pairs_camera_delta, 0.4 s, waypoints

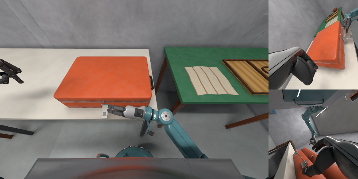R -87 103 437, -81 0 59, -55 -33 -77, 69, tips 15 5 124, 21 89 125, 4 89 125. L -471 -35 365, 12 47 87, -69 68 -27, 0, tips 21 -45 81, 17 -48 125, 6 -43 75. Base. Head 0 54. Camera 492, 0 -58 -81

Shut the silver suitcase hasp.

R: position x=-29 y=-2 z=+7 rotation rx=+1.7 ry=+0.5 rz=+0.7 grip=-1 thumb thumb_x=+0 thumb_y=-1 thumb_z=+0 index index_x=+0 index_y=-1 index_z=+0 middle middle_x=+0 middle_y=-1 middle_z=+0 | L: rotation rx=-0.2 ry=+0.1 rz=+0.2 thumb thumb_x=+1 thumb_y=+0 thumb_z=+0 index index_x=+0 index_y=+0 index_z=+0 middle middle_x=+0 middle_y=+0 middle_z=+1 | base forward=+1 left=+0 turn_left=+0.0 | head pan=-0.1 tilt=+0.0
